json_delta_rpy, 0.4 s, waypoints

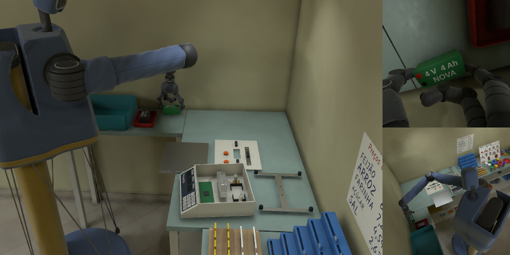R 720 344 47, 1 11 -99, -66 74 8, 64, tips 0 -76 171, 15 47 181, -15 -26 119. Base. Camera -79 -1553 1048, 39 78 -49, 89 -45 -1

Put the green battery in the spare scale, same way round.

{"arm": {"position": {"x": -2.5, "y": -15.2, "z": 68.7}, "rotation": {"roll": -0.6, "pitch": 0.0, "yaw": 4.6}, "grip": 0.32, "thumb": {"thumb_x": 0.0, "thumb_y": 16.5, "thumb_z": 1.2}, "index": {"index_x": 0.0, "index_y": -29.9, "index_z": -5.3}, "middle": {"middle_x": 0.0, "middle_y": -0.1, "middle_z": -0.2}}}
